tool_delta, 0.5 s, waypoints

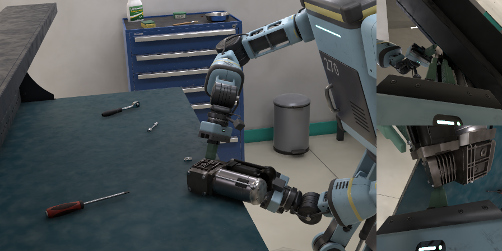R 26 660 1465, -26 91 -33, -52 -42 -74, 0. L 126 691 1427, -89 -37 27, -40 32 -86, 14. Base. Camera 697, -2 34 94, 100 5 0

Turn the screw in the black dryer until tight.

R501500500 L498499501500500421486 B500500500
